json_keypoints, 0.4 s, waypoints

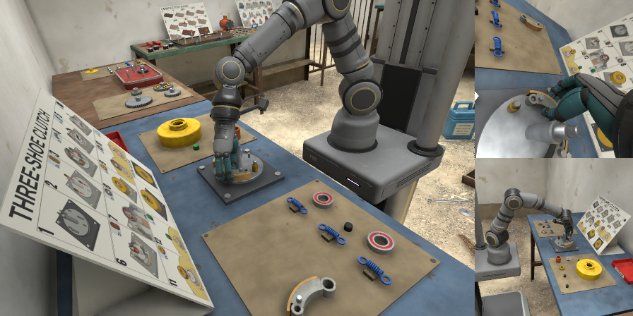R 511 35 41, -6 1 -100, 76 65 -4, 20, tips 12 23 105, 20 55 105, 5 55 106. Base. Camera 731 495 405, -39 -75 -54, -86 51 -8
{"arm": {"points": [518.5, 34.0, 161.1, 496.4, 22.3, 42.0, 526.4, 48.2, 40.5], "thumb": [12.4, 22.7, 104.6], "index": [20.2, 55.0, 105.2], "middle": [4.5, 54.9, 105.6]}, "base": [0.0, 0.0, 0.000]}

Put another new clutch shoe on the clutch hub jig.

{"arm": {"points": [518.7, 37.5, 178.5, 494.3, 23.3, 59.7, 528.9, 53.0, 57.8], "thumb": [12.4, 20.6, 104.6], "index": [20.1, 58.4, 105.2], "middle": [4.8, 58.4, 105.6]}, "base": [0.3, -0.2, 0.001]}
